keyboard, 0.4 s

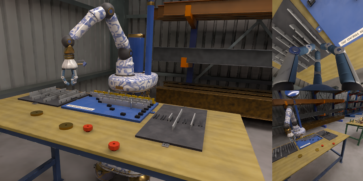R -401 238 1151, 2 100 1, -5 1 -100, 17, tips 0 -16 146, 14 8 147, -14 8 146. Base. Camera 1207, 1 23 97, 100 -3 0

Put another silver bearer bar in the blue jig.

> a94 f5 w48 q28
